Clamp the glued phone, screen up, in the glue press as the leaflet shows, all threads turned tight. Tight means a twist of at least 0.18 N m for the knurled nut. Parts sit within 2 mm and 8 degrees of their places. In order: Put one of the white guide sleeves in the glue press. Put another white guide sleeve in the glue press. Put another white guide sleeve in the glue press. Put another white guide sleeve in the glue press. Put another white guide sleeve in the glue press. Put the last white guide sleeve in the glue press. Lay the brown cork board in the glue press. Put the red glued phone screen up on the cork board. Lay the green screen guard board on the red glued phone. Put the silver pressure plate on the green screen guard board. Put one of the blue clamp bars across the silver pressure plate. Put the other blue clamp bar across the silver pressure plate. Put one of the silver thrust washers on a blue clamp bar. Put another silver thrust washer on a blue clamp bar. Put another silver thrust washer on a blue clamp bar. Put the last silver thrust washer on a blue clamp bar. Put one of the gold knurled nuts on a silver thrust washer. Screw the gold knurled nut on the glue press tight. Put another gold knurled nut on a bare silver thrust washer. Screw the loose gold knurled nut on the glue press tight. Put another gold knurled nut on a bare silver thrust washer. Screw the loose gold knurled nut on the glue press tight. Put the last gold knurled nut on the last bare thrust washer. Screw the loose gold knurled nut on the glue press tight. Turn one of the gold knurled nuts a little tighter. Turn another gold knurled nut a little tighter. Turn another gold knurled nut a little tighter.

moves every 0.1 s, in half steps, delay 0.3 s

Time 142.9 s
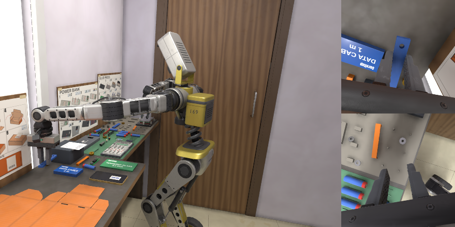C513 R462600636488592537594499534031e504543678 L375613468499600500400499501019e447551463

L529464589
L534486600
L535496603
L535500603
Re501500498 L534500604e482492517
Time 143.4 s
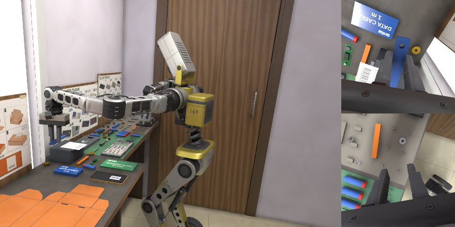C513 R462600636488592537594499534031e504543678 L381596485499600499400499501019e449548461

L535500605
L535498603
L535500603
L535500603
L536500604
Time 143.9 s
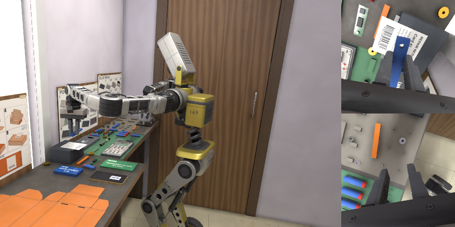C513 R462600636488592537594499534031e504543678 L390595512499600499400499501019e445547465

L535500603
L532504599
L529510589
L523518566e475494544
L511526534e488498521
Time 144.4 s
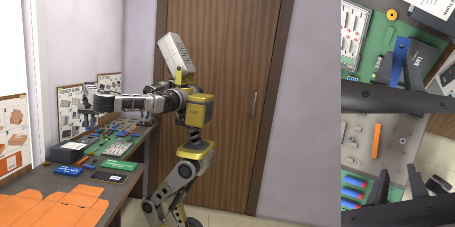C513 R462600636488592537594499534031e504543678 L399595540500600499400500501019e435546476

L502522511e497506505
hold
L500502500
hold
hold
